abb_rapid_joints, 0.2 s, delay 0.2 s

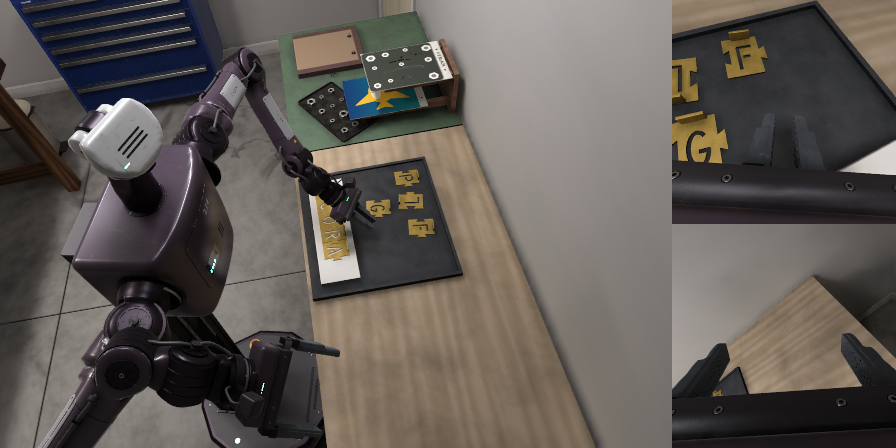R joints 73 106 -20 143 -74 14 -14, 403 -309 1432, 79 11 -60, -20 -88 -42, 110. L joints 44 85 -104 114 18 -16 -108, 428 318 976, 72 -22 -66, -28 -96 1, 16. Torso joints 917. Base. Camera 524 -518 2194, -13 56 -82, 99 8 -10
T_ROB_R: MoveAbsJ [73.3,106.1,-20.2,142.6,-73.9,14.1,-13.9], vmax, fine, tool0;
T_ROB_R: g_MoveTo 110.0;
T_ROB_L: MoveAbsJ [43.6,84.7,-103.6,114.5,18.2,-16.2,-108.1], vmax, fine, tool0;
T_ROB_L: g_MoveTo 16.3;
Set_torso [917.4];
Set_base [0.0,0.0,0.0];

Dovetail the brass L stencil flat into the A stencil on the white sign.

T_ROB_R: MoveAbsJ [73.5,106.4,-20.7,142.8,-73.6,14.0,-13.9], vmax, fine, tool0;
T_ROB_L: MoveAbsJ [42.7,77.1,-101.6,114.6,23.4,-44.2,-94.0], vmax, fine, tool0;
Set_torso [918.4];
Set_base [0.0,-0.1,0.0];
